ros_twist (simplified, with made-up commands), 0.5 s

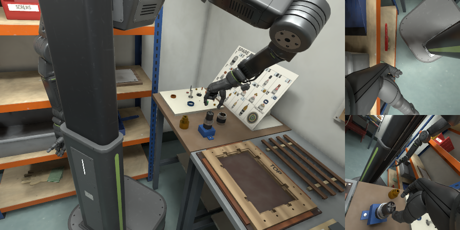R 231 -316 946, 2 3 -100, -29 96 2, 23, tips 13 15 105, 13 64 106, 5 36 62, -8 34 55, -18 33 50. L -111 273 624, -81 -5 -58, -56 -18 81, 81, tips 13 10 103, 18 -89 104, 3 -90 105, -11 -90 102, -24 -88 86. Base. Camera -521 -512 1375, 75 37 -55, 49 -87 9

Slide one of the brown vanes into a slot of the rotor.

right_twist: {linear: {x: 0.074, y: 0.019, z: 0.027}, angular: {x: 0.00, y: 0.00, z: -0.12}}
right_gripper: {position: 0.009}
right_thumb: {thumb_x: 0.000, thumb_y: 0.021, thumb_z: 0.000}
right_index: {index_x: 0.000, index_y: -0.016, index_z: 0.000}
right_middle: {middle_x: 0.000, middle_y: 0.000, middle_z: 0.000}
right_ring: {ring_x: 0.000, ring_y: 0.000, ring_z: 0.000}
right_little: {little_x: 0.000, little_y: 0.000, little_z: 0.000}
left_twist: {linear: {x: 0.000, y: 0.000, z: 0.000}, angular: {x: 0.00, y: 0.00, z: 0.00}}
left_gripper: {position: 0.081}
left_thumb: {thumb_x: 0.000, thumb_y: 0.000, thumb_z: 0.000}
left_index: {index_x: 0.000, index_y: 0.000, index_z: 0.000}
left_middle: {middle_x: 0.000, middle_y: 0.000, middle_z: 0.000}
left_ring: {ring_x: 0.000, ring_y: 0.000, ring_z: 0.000}
left_little: {little_x: 0.000, little_y: 0.000, little_z: 0.000}
cmd_vel: {linear: {x: 0.000, y: 0.000}, angular: {z: 0.000}}
